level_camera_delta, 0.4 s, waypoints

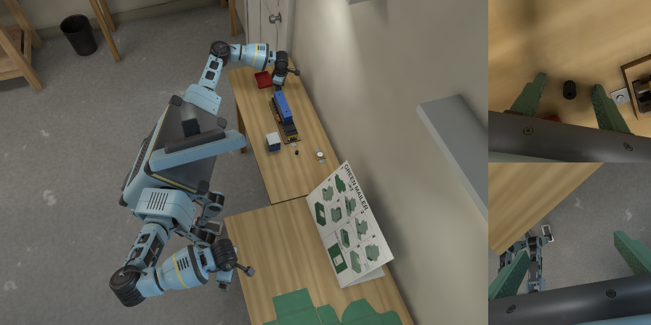R -112 1375 381, 0 100 0, -20 0 -98, 110. L 123 1633 1441, 0 100 0, -39 0 -92, 60. Base. Camera 1645, -4 86 51, 100 4 0

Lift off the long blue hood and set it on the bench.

L500467500500506500500 B500500500
